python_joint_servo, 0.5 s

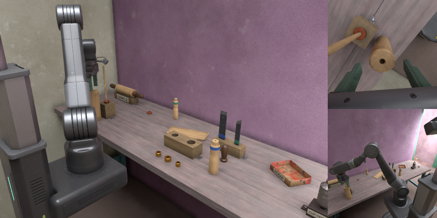R joints -61 40 69 0 71 111, 393 459 207, 0 0 -100, -77 -64 0, 76. Torso joints 407. Base. Camera -382 -884 676, 65 66 -38, 71 -71 -1
arm.servo_j([-1.058, 0.700, 1.210, 0.000, 1.231, 1.929])
arm.gripper.move(0.076)
torso.move(0.407)
base.move(0.000, 0.000, 0.000)

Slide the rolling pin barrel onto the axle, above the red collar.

arm.servo_j([-1.057, 0.757, 1.261, 0.000, 1.123, 1.929])
